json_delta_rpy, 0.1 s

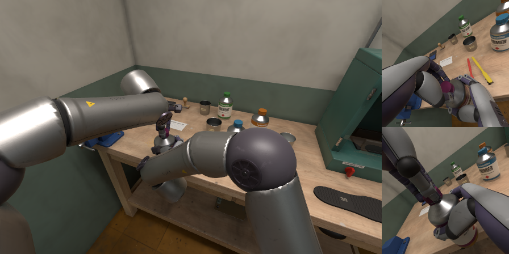R 574 85 124, 72 60 -35, 64 -77 0, 68, tips 17 8 137, 26 92 138, 6 93 138, -16 96 133. L 562 73 198, 1 1 -100, -99 12 -1, 28, tips 18 -28 137, 24 -72 138, 5 -74 138, -13 -67 134. Camera 57 -4 580, 81 -4 -59, -4 -100 0

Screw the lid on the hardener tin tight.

{"right": {"grip": 0.50, "ring": {"ring_x": 0.0, "ring_y": 0.9, "ring_z": 0.3}}, "left": {"position": {"x": -0.4, "y": 0.3, "z": 0.0}, "rotation": {"roll": 0.2, "pitch": 0.0, "yaw": -5.1}, "grip": 0.13}}
